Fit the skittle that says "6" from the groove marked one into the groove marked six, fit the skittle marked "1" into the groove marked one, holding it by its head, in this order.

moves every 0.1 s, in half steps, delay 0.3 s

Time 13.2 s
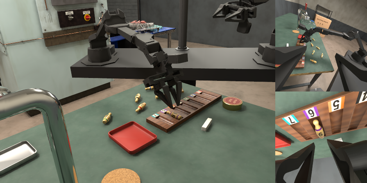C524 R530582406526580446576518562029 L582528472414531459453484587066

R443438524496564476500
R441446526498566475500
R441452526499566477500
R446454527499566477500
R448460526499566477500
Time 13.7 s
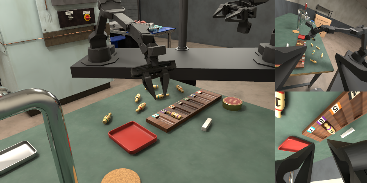C524 R517578412511579440598503522029 L582528472414531459453484587066

R452464521497562478500
R457472517497558478500
R464490512499550484500
R470506510501542489500
R477510506501530491500
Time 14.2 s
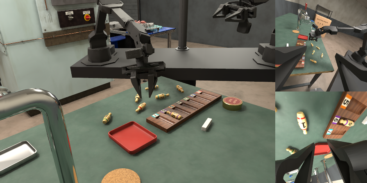C524 R505580417494581442596489475029 L582528472414531459453484587066

R484516503500520494500
R489514499
R494506496497506497500
R496500493
hold
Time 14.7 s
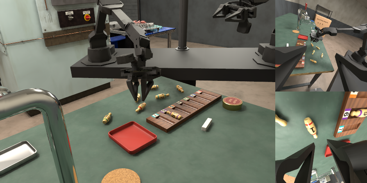C524 R501584420487583446588485455029 L582528472414531459453484587066

R496492495
hold
hold
hold
R497486492
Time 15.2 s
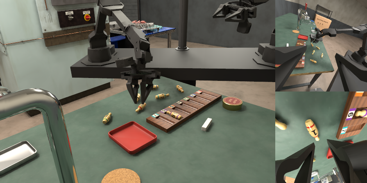C524 R501586420486583446587484454029 L582528472414531459453484587066

hold
R497486491497500499495
R494490483495500498500
R492494475
R490498472
R491500474
R493500479
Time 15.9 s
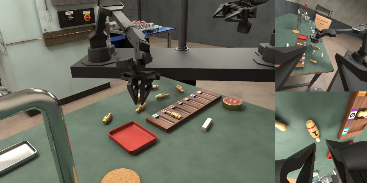C524 R501588419487583446587484454024 L582528472414531459453484587066

R495498487
R497496491495502498497
R496496495
R496496495
hold
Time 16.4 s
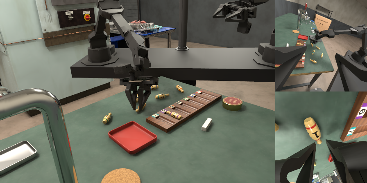C524 R500592418487583445587484454021 L582528472414531459453484587066

R498490494497500499500
hold
hold
R498486494497500499496
hold
R498486494497500499496
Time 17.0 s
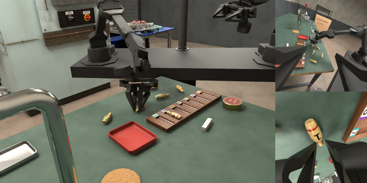C524 R499593418486583445587484454021 L582528472414531459453484587066

hold
R498486494497500499496
hold
R497486492497500499497
hold
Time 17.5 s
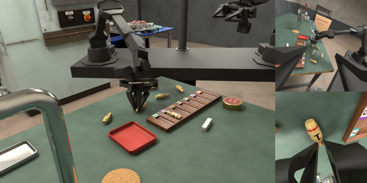C524 R499593418486583445587484454010 L582528472414531459453484587066

hold
hold
R502456489494500496500
R505430484492500494500
R512408485489500493500
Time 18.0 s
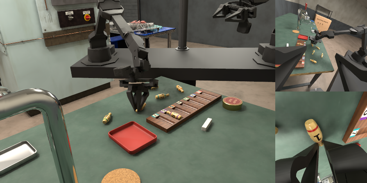C524 R499593418486583446587484454010 L582528472414531459453484587066

R525386485487498494500
R550372491485490494500
R582370504486480496500
R620376516485462499500
R650386525484446501500
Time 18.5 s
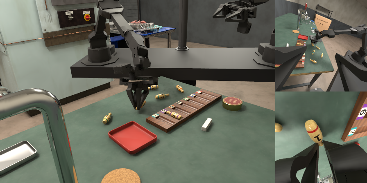C524 R500588418486583446587484454010 L582528472414531459453484587066

R665418530485434505500
R670448535486428509500
R669462535487424511500
R665476539489424512500
R662476540489422510500
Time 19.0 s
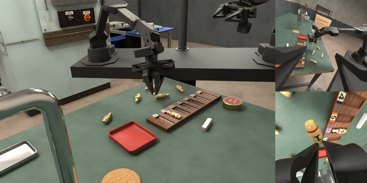C524 R522577423499581441598488483010 L582528472414531459453484587066

R658474541488422508500
R648478538490424508500
R634482534489430506500
R610484526491442503500
R585486520492454501500
